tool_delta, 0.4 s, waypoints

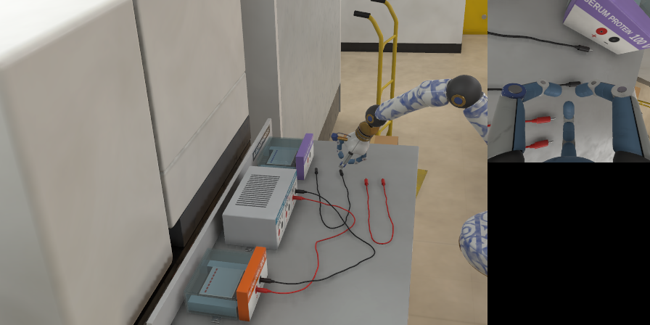R 287 1032 1915, -37 85 37, 47 -17 87, 24, tips 0 -20 133, 17 10 132, -18 10 132. Base. Camera 1109, -3 47 88, 100 7 0

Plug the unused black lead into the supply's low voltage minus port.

R498510517474483537501i500500500m500500500 B500500500
